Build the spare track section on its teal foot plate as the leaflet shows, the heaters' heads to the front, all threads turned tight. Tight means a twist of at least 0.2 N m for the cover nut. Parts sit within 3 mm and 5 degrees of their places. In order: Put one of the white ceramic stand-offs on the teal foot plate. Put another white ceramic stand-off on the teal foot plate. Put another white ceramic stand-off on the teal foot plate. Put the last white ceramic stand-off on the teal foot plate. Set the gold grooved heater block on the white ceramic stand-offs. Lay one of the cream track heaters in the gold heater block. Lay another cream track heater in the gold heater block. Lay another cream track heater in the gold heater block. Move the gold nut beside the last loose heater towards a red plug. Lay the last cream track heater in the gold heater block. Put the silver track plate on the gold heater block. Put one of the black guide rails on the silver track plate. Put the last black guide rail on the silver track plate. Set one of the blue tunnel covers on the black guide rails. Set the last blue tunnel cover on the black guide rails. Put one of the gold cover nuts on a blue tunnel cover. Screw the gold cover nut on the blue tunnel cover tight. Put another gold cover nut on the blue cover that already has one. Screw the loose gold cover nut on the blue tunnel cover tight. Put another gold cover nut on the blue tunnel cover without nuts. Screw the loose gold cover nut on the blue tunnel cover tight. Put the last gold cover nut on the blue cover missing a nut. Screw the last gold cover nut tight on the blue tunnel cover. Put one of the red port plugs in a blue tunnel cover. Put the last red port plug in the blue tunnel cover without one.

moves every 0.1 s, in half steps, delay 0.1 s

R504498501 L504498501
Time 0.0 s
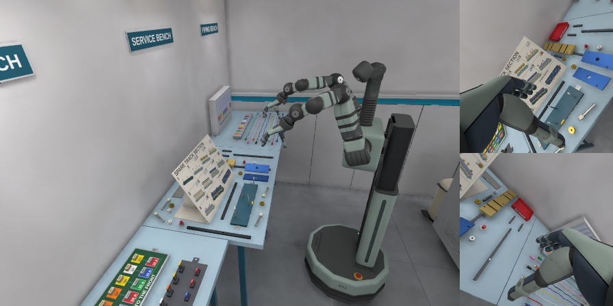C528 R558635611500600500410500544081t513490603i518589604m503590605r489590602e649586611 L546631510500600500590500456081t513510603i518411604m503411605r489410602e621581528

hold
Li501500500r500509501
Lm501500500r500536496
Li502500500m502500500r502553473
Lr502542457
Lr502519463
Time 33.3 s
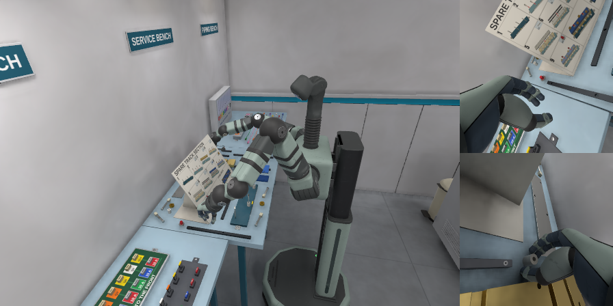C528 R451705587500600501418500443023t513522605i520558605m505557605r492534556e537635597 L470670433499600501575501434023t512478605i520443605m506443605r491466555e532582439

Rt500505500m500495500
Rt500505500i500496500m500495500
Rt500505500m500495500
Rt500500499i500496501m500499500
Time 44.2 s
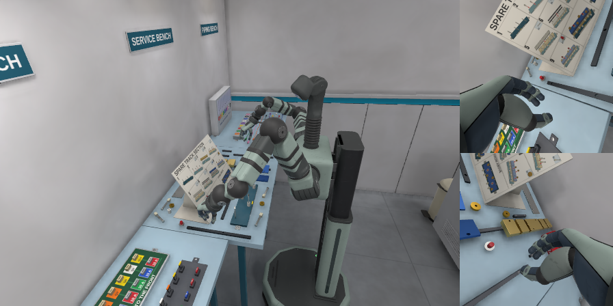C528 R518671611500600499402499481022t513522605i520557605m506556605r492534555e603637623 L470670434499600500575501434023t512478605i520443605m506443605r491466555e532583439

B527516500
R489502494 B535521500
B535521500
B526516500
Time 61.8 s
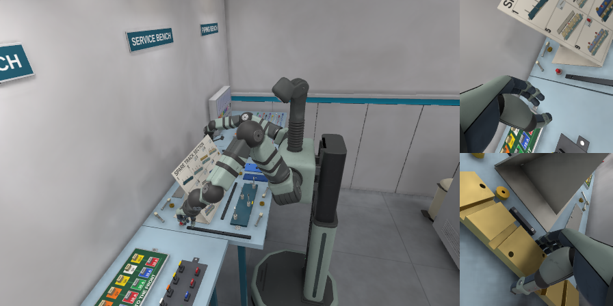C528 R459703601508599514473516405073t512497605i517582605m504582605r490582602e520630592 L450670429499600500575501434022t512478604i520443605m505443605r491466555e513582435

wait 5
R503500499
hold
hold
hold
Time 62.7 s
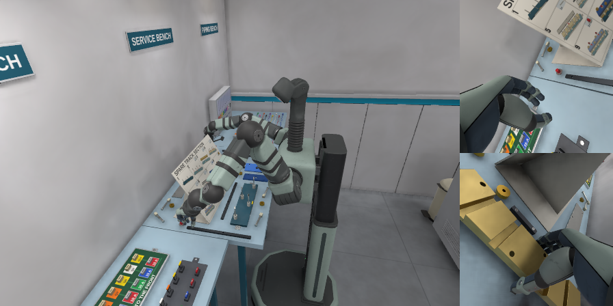C528 R459703601508599514474516405073t512497605i517582605m504582605r490582602e520631592 L450670429499600500575501434022t512478604i520443605m505443605r491466555e513582435

Rt500502500i500497500m500496500r500496500
Rt500504500i500495500m500495500r500495500
Rm500495500r500494500
Rt500503500i500495500m500495500r500494500
Rt500503500i500495500m500495500r500495500
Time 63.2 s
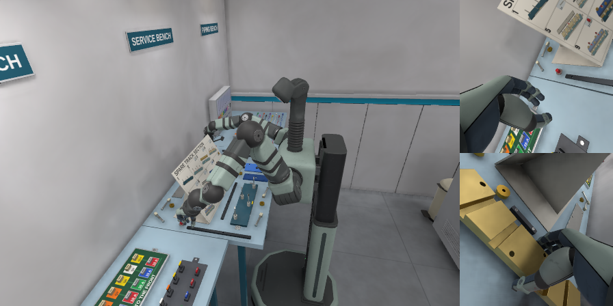C528 R459703601508599514474516405064t513500605i517577605m504577605r490576602e520631592 L450670429499600500575501434022t512478604i520443605m505443605r491466555e513582435

Rt500503500i500495500m500495500r500495500
Rt500503500i500495500m499500500r500499500
Rt500503500i500501500m500501500
Rt500503500m500501500r500501500
Ri500501500
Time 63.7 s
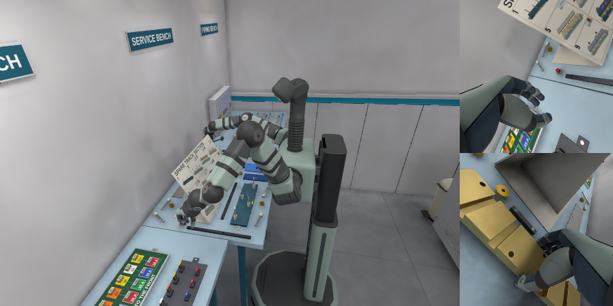C528 R458703601508599514474516405057t513504605i517573605m503574605r490573602e520631592 L450670429499600500575501434022t512478604i520443605m505443605r491466555e513582435

Rt500503500
Rt500503500
Rt500505500i500496500m500498500r500499500
Rt501522497i500486499m500493499r500496500
Rt503538490i500477497m500487498r500494500
Rt504542487i500474496m500486497r500493500
R503486499t504543485i499472495m500484497r500492500
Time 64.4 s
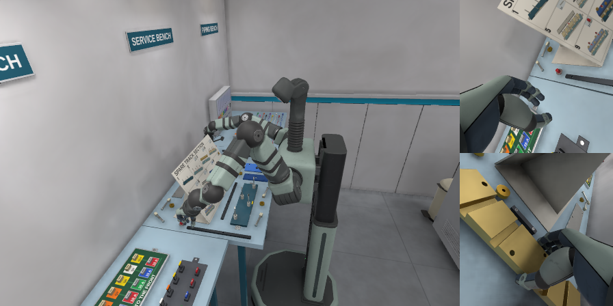C528 R459703601508599514474516405052t513509605i518573605m503574605r489574602e520631592 L450670429499600500575501434022t512478604i520443605m505443605r491466555e513582435

R503464499
R510442495499502502500t503542485
R522422491499508502500t501542485m501484497
R547426490499520502500
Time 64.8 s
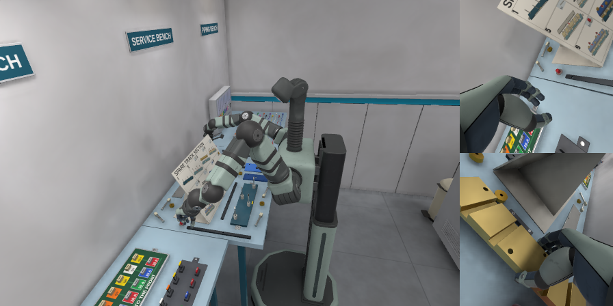C528 R459698601508599514473516405051t515509605i516573605m502573605r489572602e522627592 L450670429499600500575500434022t512478604i520443605m505443605r491466555e513582435

R572444484497532501500e595464561
R591458481496540500500
R595460480497542501500
R594460478497542501500
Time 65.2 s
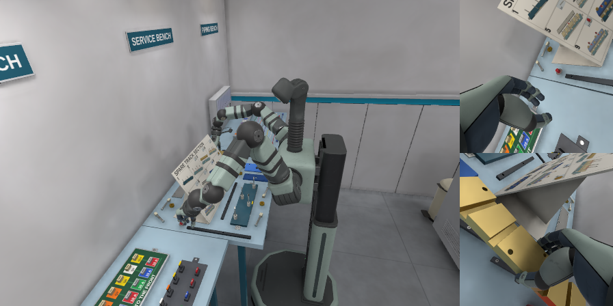C528 R475685597510599510449513415051t514509605i516573605m503573605r489572602e550619608 L450670429499600500575501434022t512478604i520443605m505443605r491466555e513583435

R595462476497542501500
R590462476497542501500
R582462480497542501500t500543485i501472495r501493499
R568462483497542503500
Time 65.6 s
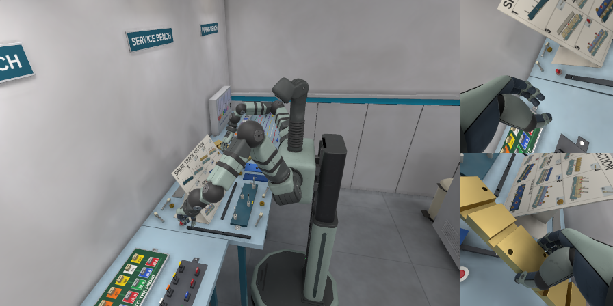C528 R493679593510599506427511433051t514509605i516573605m503573605r489572602e570624615 L450670429499600500575501434022t512478604i520443605m505443605r491466555e513583435

R548464486499544504500
R525466490499544504500
R505466493499544504500
R484466496499544504500
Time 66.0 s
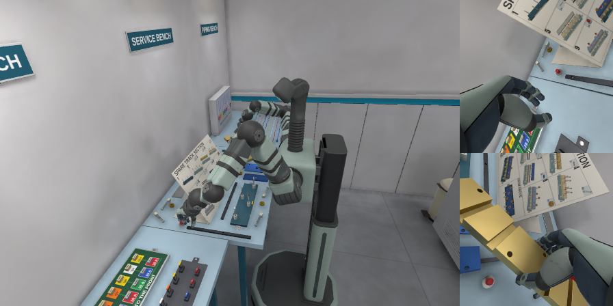C528 R504673591508600501409508460051t512508605i518572605m503572605r490573602e582632617 L451670429499600500575501434022t512478604i520443605m505443605r491466555e513583435

R468466499499542504500
R454468502500542504500
R443470504500544506500
R438474505502544507500e451450484
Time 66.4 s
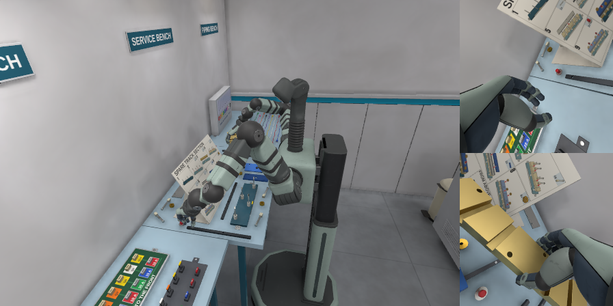C528 R497667591505600499400505492051t511508605i518572605m503572605r490573602e579625616 L450670429499600500575501434022t512478604i520443605m505443605r491466555e513583435

R439482503502542507500
R452502501500534504500
R476528502501520503500
R493544502501508503500t505544485i499474495m500485497
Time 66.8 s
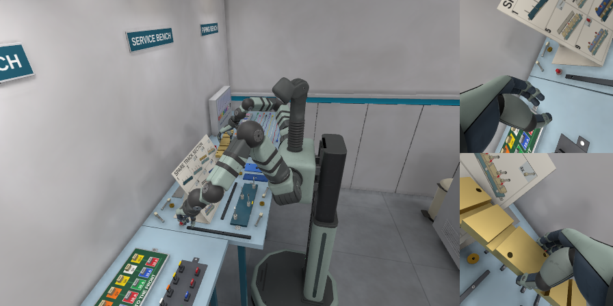C528 R483666592501600499403501524051t510508604i518571605m504572605r490573602e568616612 L450670429499600500575501434022t512478604i520443605m505443605r491466555e513583435

R502546501
R503532499
R501512498
R501500498t507545485i499475495r500493500
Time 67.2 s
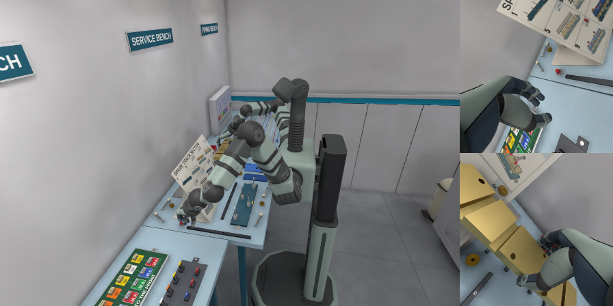C528 R483675593500600499403500525051t510508604i518571605m504572605r490573602e567619613 L451670429499600500575501434022t512478604i520443605m505443605r491466555e513583435

hold
hold
hold
R503492499500502500500 B493503500
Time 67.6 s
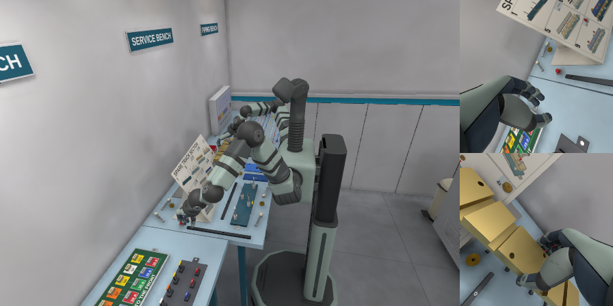C528 R483675593500600499403500525051t511508604i518571605m504572605r490573602e567619613 L450670429499600500575501434022t512478604i520443605m505443605r491466555e513583435

Rt507545485 B482507500
B469512500
B458516500
B450519501
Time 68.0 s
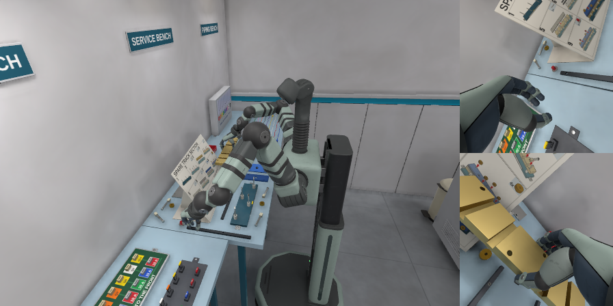C528 R493676586500600499403501526051t514507605i518571605m503571605r490571602e578619605 L460670422499600500575500434022t512478604i520443605m505443605r491466555e524582427

R505490493 B445520501
B443521500
B445521500
B449519500
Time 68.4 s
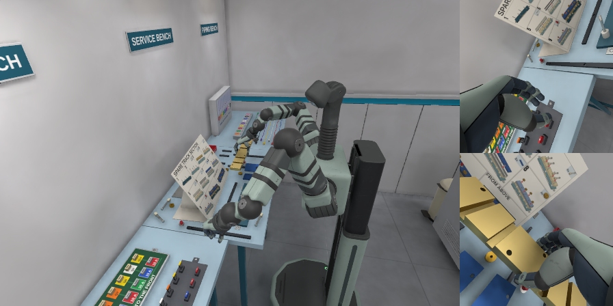C528 R512675571500600499403500526051t515507605i518571605m503571605r490571602e594619594 L480670408499600500575501434022t512478604i520443605m505443605r491466555e540583416

Rt502545485m501487498r500494499 B457516501
B467513501
B478508500
B490503500
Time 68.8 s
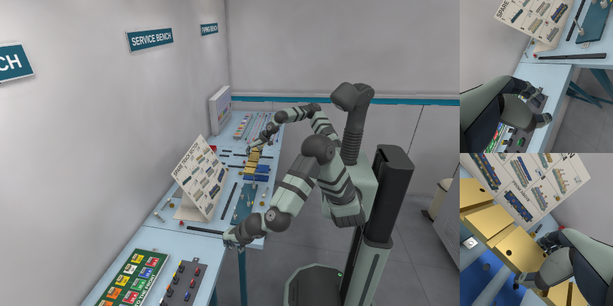C528 R527675560500600499403500526051t514507605i518571605m504571605r489571602e610619582 L496670396499600500575501434022t512478604i520443605m505443605r491466555e556583404

hold
hold
hold
hold
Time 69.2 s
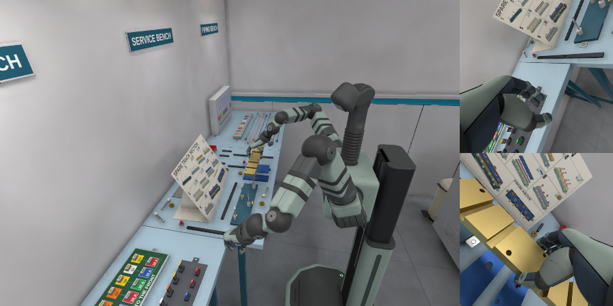C528 R527676560501600499403501526051t514507605i518571605m504571605r489571602e612619580 L495671396500600500575500434022t512478604i520443605m505443605r491466555e558583402

hold
hold
Rt501545485r501494500
hold
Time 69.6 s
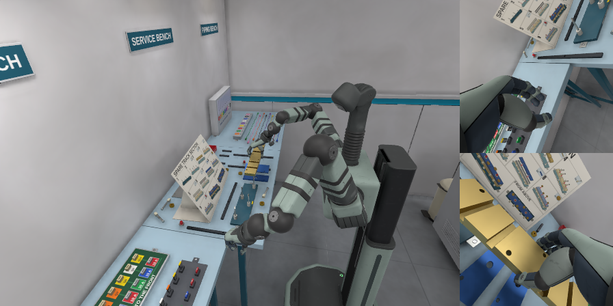C528 R528675560500600499403500526051t514507605i518571605m504571605r490571602e612619580 L496670396499600500575501434022t512478604i520443605m505443605r491466555e559583402

hold
R496494475
R489496451497500501500
R479496426495498502500
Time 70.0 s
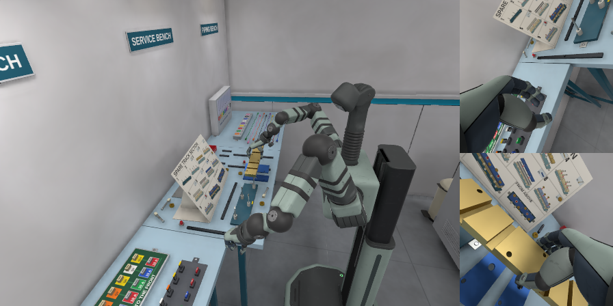C528 R527675557500600499403500526051t512507605i518571605m504572605r490572602e611618580 L496670396499600500575501434022t512478604i520443605m505443605r491466555e559583402

R473498413493498502500
R471500406493500502500
R472500404495500502500
R473498407495498502500e431476455
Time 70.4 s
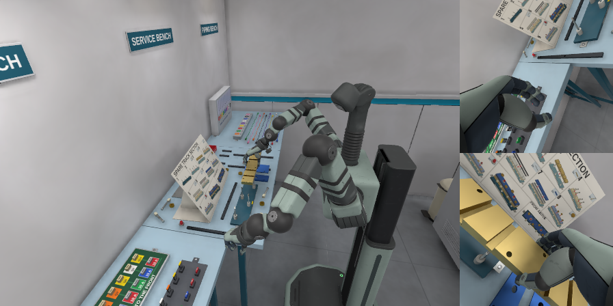C528 R521677538499600495403501525051t512507605i518571605m504572605r490572602e599611573 L496670396499600500575501434022t512478604i520443605m505443605r491466555e559583402

R473498407493498502500
R472500408493498502500
R474500409492498504500
R474500409492500504500
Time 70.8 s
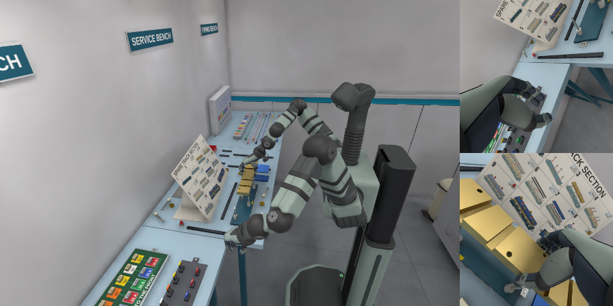C528 R513678515498599490403501524051t512507605i518571605m504572605r490572602e582604559 L496670396499600500575501434022t512478604i520443605m505443605r491466555e559582402

R475502414495500502500
R481510435496500500500
R493520463
R499512487497500501500
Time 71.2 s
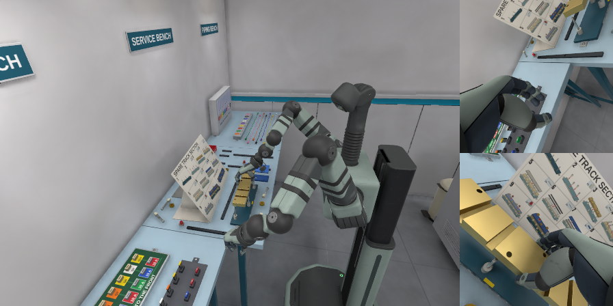C528 R509681501498599487403501524051t512507605i518571605m504572605r490572602e573603549 L496670395499600500575501434022t512478604i520443605m505443605r491466555e559582402

hold
hold
hold
hold
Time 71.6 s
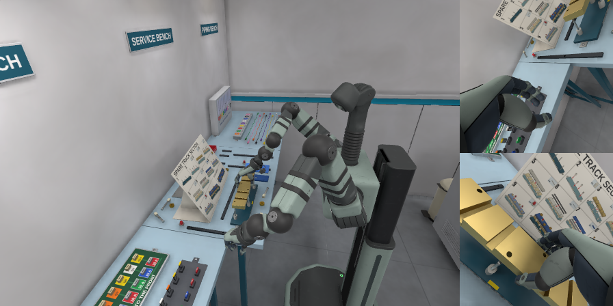C528 R509682500498599486403501524051t512507605i518571605m504572605r490572602e571604547 L496670396499600500575501434022t512478604i520443605m505443605r491466555e559582402

hold
hold
R503494503
hold
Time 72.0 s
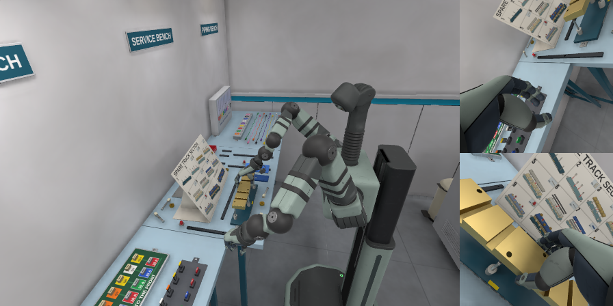C528 R509682500498599487403501524051t512507605i518571605m504572605r490572602e572604547 L496670395499600500575501434022t512478604i520443605m505443605r491466555e559582402

hold
hold
R506502502501502503500t504545485i499475495
R507510503501504503500e489514496
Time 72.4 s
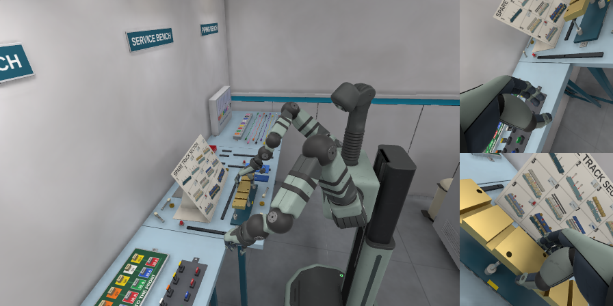C528 R509683500497599487403500524051t512507605i518571605m504572605r490572602e571604547 L496670395499600500575501434022t512478604i520443605m505443605r491466555e559582402

R506512500e488514498
R504510501
R504502501500500500500
hold
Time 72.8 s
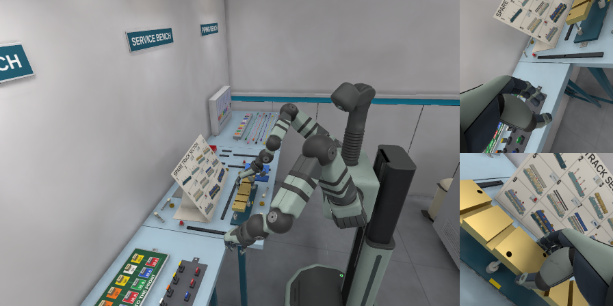C528 R509686501497599488403500526051t512507605i517571605m504572605r490572602e570606547 L496670395499600500575501434022t512478604i520443605m505443605r491466555e559582402

hold
hold
R502510501
R500526500
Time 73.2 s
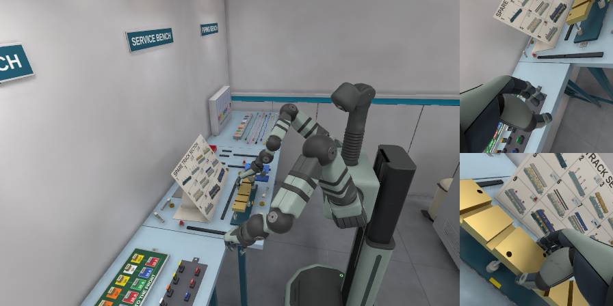C528 R509686500497599488403500526051t512507605i517571605m504572605r490572602e570606547 L496670395499600500575501434022t512478604i520443605m505443605r491466555e559582402

R500536500
R503534499
R504530501
R502522501
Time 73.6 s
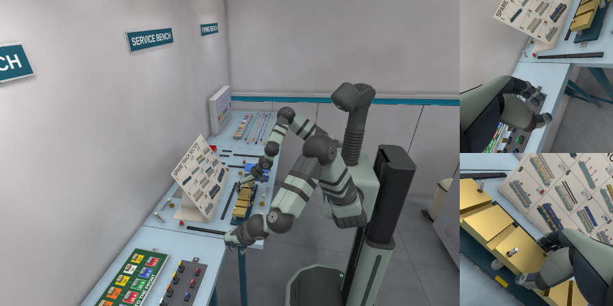C528 R509695500497599488403500526051t512507605i517571605m504572605r490572602e566610546 L496670395499600500575501434022t512478604i520443605m505443605r491466555e559583402

R502510501
hold
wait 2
R504500501t502525496i500487499m500493499r500497500
Rt500501500i500500501m500499500r500499500
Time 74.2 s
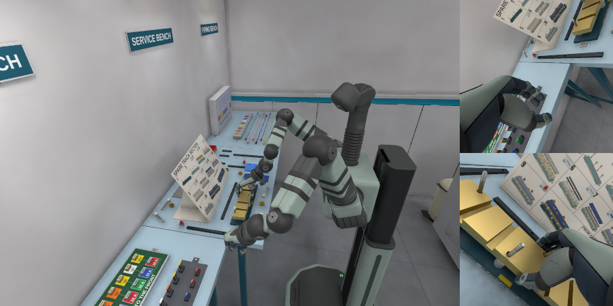C528 R509698500497599488403500525052t512507605i517571605m504572605r490572602e565612546 L496670395499600500575501434022t512478604i520443605m505443605r491466555e559582402

Rt500499500i500501500m500501500r500501500
hold
Rt500501500i500500499m500501500r500501500
Rt500500499i500501500m500501500r500502500
Rt500497499i500505500m500505500r500505500
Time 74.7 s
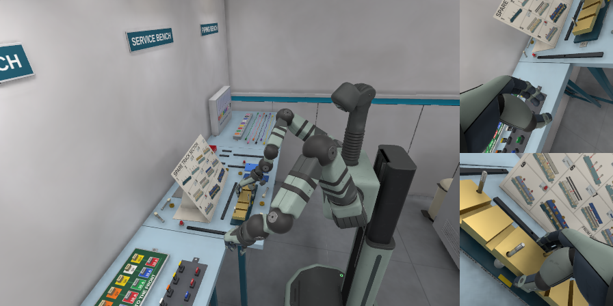C528 R509698500497599488403500526056t512504604i518574605m504574605r490574602e565612546 L496670395499600500575501434022t512478604i520443605m505443605r491466555e559583402

Rt500493499i500509500m500508500r500508500
Rt500491500i500510500m500510500r500510500
Rt500495501i500506500m500506500
Rt500499501i500501500m500502500r500502500
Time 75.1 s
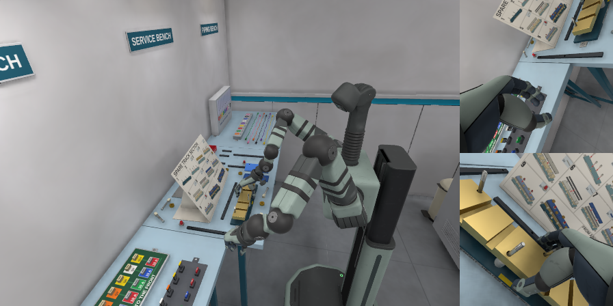C528 R509698500497599488403500526074t512497604i518584605m504583605r490583602e565612546 L496670395499600500575501434022t512478604i520443605m505443605r491466555e559583402

Rt500502500i500498500m500499500r500499500
Rt500502500i500497500m500498500r500498500
Ri500497500m500497500r500497500
Rm500497500
Ri500499500
R502490501
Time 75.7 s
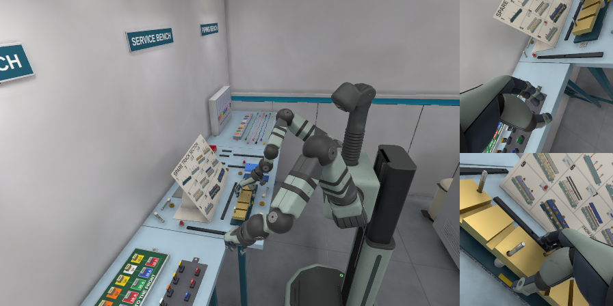C528 R509698500497599488403500526070t512498604i518580605m504581605r490581602e565612546 L496670395499600500575501434022t512478604i520443605m505443605r491466555e559583402

R502474501
R502456501
R503440499
R503440499e523476507
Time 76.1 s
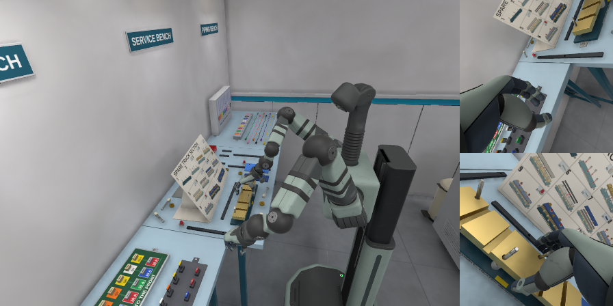C528 R509693500497599488403500526069t512498604i518580605m504580605r490581602e567609546 L496670395499600500575501434022t512478604i520443605m505443605r491466555e559583402

R504450501
R502468501
R501484503
R502496501
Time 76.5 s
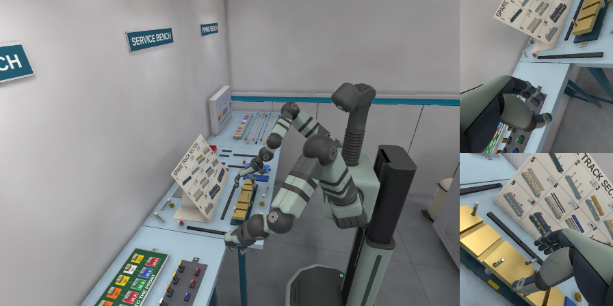C528 R509682500497599488403500526069t512498604i518580605m504580605r490581602e571605547 L496670395499600500575501434022t512478604i520443605m505443605r491466555e559583402

hold
hold
Rm500499500
Rt500498500i498503500m500488498r500493500
Rt500495500i497506500m500467485r500471493
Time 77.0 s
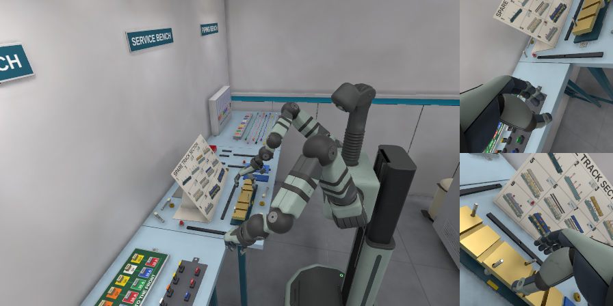C528 R509682500497599488403500526069t512498604i518580605m504579605r490581602e571604547 L496670395499600500575501434022t512478604i520443605m505443605r491466555e559583402

Rt500493499i496507498m501463469r501456474
Rt501494499i497505499m502472465r502464459
Rm501489476r501484465
Rr501497480
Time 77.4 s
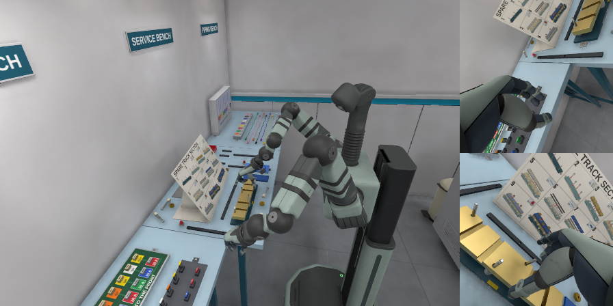C528 R509682500497599488403500526060t513490603i513589604m505537569r491534564e571604547 L496670395499600500575501434022t512478604i520443605m505443605r491466555e559583402

Rt500499500m500499495
Rm500500496r500500497
Rt500501500i500494501
R506488502t500504501i500491501r500500499
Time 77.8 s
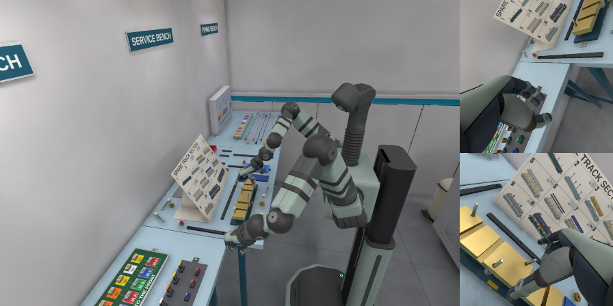C528 R509682500497599488403500526061t513489603i513588604m505537563r491534556e571604547 L496670395499600500575501434022t512478604i520443605m505443605r491466555e559583402

R511476504503502499500t500507501i500489501
R531494509510506495500t500509501i500490501
R555526514519510494500t499511500i499490500
R570548520526512493500t499511500i499489500
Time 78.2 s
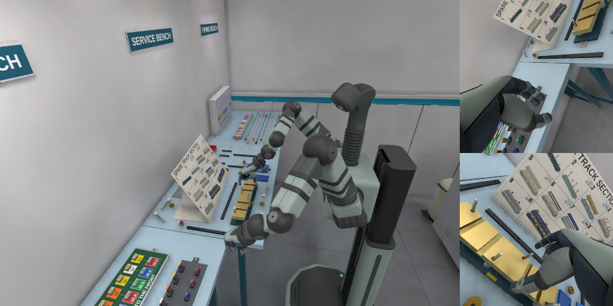C528 R515682502499600495405500530042t513500605i513573606m505537562r492534556e572601543 L496670396499600500575501434022t512478604i520443605m505443605r491466555e559583402

R576558524527514491500t500511500i500489500e480482433
R572558525525516490500t500511500i500490500e478484421
R563552521525514490500t500510500i500495500e480488416
R544546514515508493500t500509500i500496500e480502433
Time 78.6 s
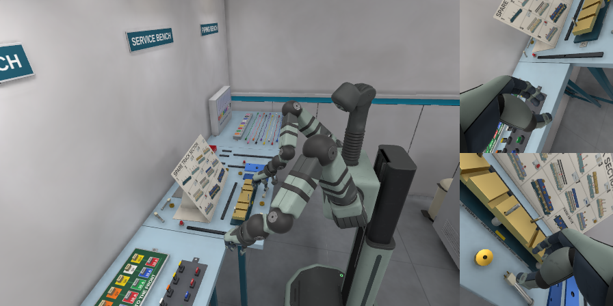C528 R529693507505599512408500539025t513512605i513562606m505537562r492534556e569598532 L496670395499600500575501434022t512478604i520443605m505443605r491466555e559583402

R523538507508504496500t501505499i501491498r500500499
R511524504t500499500i500499500r500499500
Rt500501500i500501500r500500501
Rt500506499i500496499r500501500
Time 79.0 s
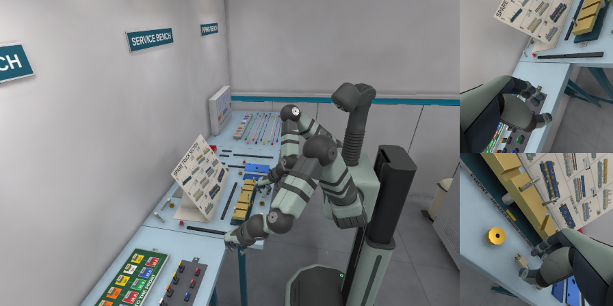C528 R533700509509598518409500542018t513517604i513558605m505537562r492533555e565599522 L496670395499600500575501434022t512478604i520443605m505443605r491466555e559583402

Rt501519495i502481494m500500498r500500498
R502500501t500501500i500502500m501500500r500500499
R502508501i499508502m500500501r500500501
R504518501r500500501
